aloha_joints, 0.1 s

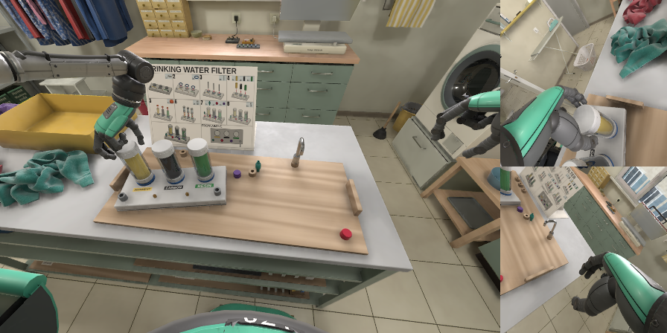R joints 84 89 -71 107 101 -63 -14, 459 -376 1131, 2 1 -100, 86 50 2, 44, tips 15 17 124, 24 76 125, 7 76 126, -10 40 66, -21 39 60. L joints 113 49 -127 79 96 -108 162, 459 411 1035, 1 1 -100, 75 -66 0, 64, tips 15 -7 124, 24 -87 125, 6 -87 125, -10 -41 64, -21 -39 59. Torso joints 338. Base. Head 7 45. Camera 99 10 1394, 67 9 -74, 12 -99 -1
[1.975, 0.858, -2.212, 1.383, 1.670, -1.883, 2.824, 0.67, 0.015, -0.007, 0.124, 0.024, -0.087, 0.125, 0.006, -0.087, 0.125, -0.010, -0.041, 0.064, -0.021, -0.039, 0.059, 1.466, 1.557, -1.242, 1.860, 1.771, -1.096, -0.246, 0.46, 0.015, 0.017, 0.124, 0.024, 0.076, 0.125, 0.007, 0.076, 0.126, -0.010, 0.040, 0.066, -0.021, 0.039, 0.060, 0.338, 0.000, 0.000, 0.000, 0.125, 0.784]

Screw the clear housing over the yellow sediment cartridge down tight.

[1.958, 0.850, -2.199, 1.345, 1.705, -1.901, 2.874, 0.67, 0.015, -0.007, 0.124, 0.024, -0.086, 0.125, 0.006, -0.086, 0.125, -0.010, -0.041, 0.065, -0.021, -0.039, 0.060, 1.466, 1.559, -1.242, 1.862, 1.773, -1.095, -0.247, 0.46, 0.015, 0.016, 0.124, 0.024, 0.076, 0.125, 0.006, 0.076, 0.126, -0.010, 0.040, 0.066, -0.022, 0.039, 0.060, 0.338, 0.000, 0.000, 0.000, 0.125, 0.783]
